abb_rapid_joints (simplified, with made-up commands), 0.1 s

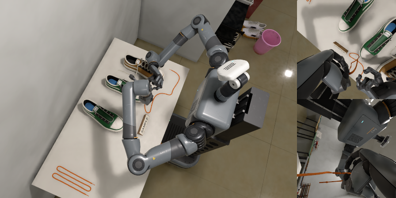R joints 58 68 -98 109 12 72 -21, 379 -15 210, 12 99 -7, -85 14 50, 4, tips 18 32 108, 25 60 109, 6 44 75, -13 40 67. L joints 63 64 -49 117 -74 95 -35, 373 39 275, -27 -74 -62, -3 -64 77, 0, tips 18 -39 108, 24 -50 110, 6 -45 63, -14 -43 56. Torso joints 658. Base. Camera 324 526 1452, 3 -35 -93, -92 -38 11
T_ROB_R: MoveAbsJ [58.4,68.1,-97.9,109.5,12.2,72.2,-21.0], v10, fine, tool0;
T_ROB_R: g_MoveTo 3.7;
T_ROB_R: Set_thumb [17.5,31.9,107.7];
T_ROB_R: Set_index [25.2,60.2,108.8];
T_ROB_R: Set_middle [5.6,43.9,74.9];
T_ROB_R: Set_ring [-13.1,40.1,66.9];
T_ROB_L: MoveAbsJ [63.5,63.8,-48.6,116.8,-73.8,95.4,-35.1], v10, fine, tool0;
T_ROB_L: g_MoveTo 0.0;
T_ROB_L: Set_thumb [17.6,-39.0,108.3];
T_ROB_L: Set_index [24.1,-49.9,110.0];
T_ROB_L: Set_middle [5.6,-45.0,63.3];
T_ROB_L: Set_ring [-13.6,-43.0,56.4];
Set_torso [658.3];
Set_base [0.0,0.0,0.0];

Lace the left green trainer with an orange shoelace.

T_ROB_R: g_MoveTo 4.0;
T_ROB_R: Set_thumb [17.6,31.8,107.7];
T_ROB_R: Set_index [25.0,60.7,109.3];
T_ROB_R: Set_middle [5.6,43.9,75.0];
T_ROB_R: Set_ring [-13.1,40.1,67.0];
T_ROB_L: MoveAbsJ [63.5,63.8,-48.6,116.8,-73.9,95.4,-35.0], v10, fine, tool0;
T_ROB_L: Set_thumb [18.5,-46.1,104.6];
T_ROB_L: Set_index [24.2,-42.5,105.2];
T_ROB_L: Set_middle [5.6,-44.8,63.9];
T_ROB_L: Set_ring [-13.5,-43.1,56.4];
Set_base [-0.1,0.0,0.0];
